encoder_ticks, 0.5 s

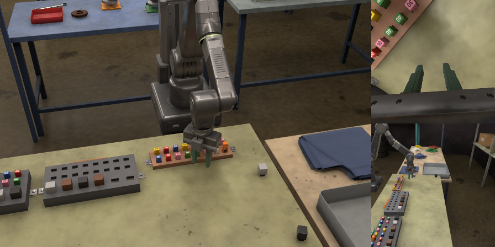R joints 0 36 90 0 54 -140, 537 -64 89, -1 0 -100, 64 77 0, 36. Torso joints 509. Base. Camera 1478 -339 971, -78 18 -60, 23 97 0
2046,2463,3067,2048,2665,456,36,509,0,0,2048

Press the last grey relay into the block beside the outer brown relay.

1875,2476,3045,2050,2674,398,36,509,0,0,2048
